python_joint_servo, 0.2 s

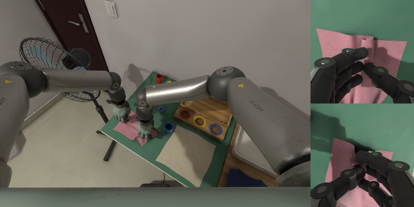R joints 76 0 -114 79 -63 -9 22, 447 47 60, -1 1 -100, -85 53 1, 1, tips 0 -7 145, 23 1 145, 0 12 148, -23 -2 146. L joints 80 25 -119 78 -56 -3 -66, 549 181 58, 1 1 -100, 86 -51 1, 0, tips 0 11 143, 23 -1 145, 0 -5 147, -23 -5 145. Torso joints 883. Base. Camera 129 1 799, 58 0 -82, 0 -100 0
right.servo_j([1.323, -0.003, -1.996, 1.382, -1.098, -0.163, 0.381])
right.gripper.move(0.001)
right.move_thumb(0.000, -0.007, 0.145)
right.move_index(0.023, 0.001, 0.145)
right.move_middle(0.000, 0.012, 0.148)
right.move_ring(-0.023, -0.002, 0.146)
left.servo_j([1.403, 0.432, -2.074, 1.363, -0.977, -0.054, -1.152])
left.gripper.move(0.000)
left.move_thumb(0.000, 0.011, 0.143)
left.move_index(0.023, -0.001, 0.145)
left.move_middle(0.000, -0.005, 0.147)
left.move_ring(-0.023, -0.005, 0.145)
torso.move(0.883)
base.move(0.000, 0.000, 0.000)

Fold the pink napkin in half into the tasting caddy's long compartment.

right.servo_j([1.323, -0.003, -1.996, 1.383, -1.097, -0.163, 0.380])
right.gripper.move(0.000)
right.move_thumb(0.000, 0.002, 0.141)
right.move_index(0.023, -0.001, 0.145)
right.move_middle(0.000, 0.003, 0.145)
right.move_ring(-0.023, -0.004, 0.145)
left.servo_j([1.394, 0.424, -2.076, 1.343, -0.970, -0.050, -1.161])
left.gripper.move(0.012)
left.move_thumb(0.000, 0.020, 0.144)
left.move_index(0.023, -0.013, 0.146)
left.move_middle(0.000, -0.014, 0.147)
left.move_ring(-0.023, -0.016, 0.146)
